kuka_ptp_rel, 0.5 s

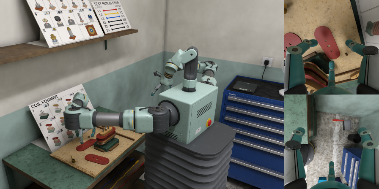R joints 100 72 -86 134 -141 114 -51, 430 -356 205, 39 -14 -91, -28 -96 2, 142, tips 0 -82 147, 71 41 147, -71 41 147. L joints 88 41 -96 88 -122 99 26, 547 251 69, 0 0 -100, 99 16 0, 83, tips 0 49 146, 43 -25 147, -43 -24 146. Torso joints 390. Camera -520 998 878, 59 -71 -39, -76 -65 1

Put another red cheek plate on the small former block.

L: PTP_REL {A1 -3.53, A2 -0.08, A3 4.83, A4 -0.12, A5 -4.45, A6 3.71, A7 35.26}
L: GRIP(83.3)
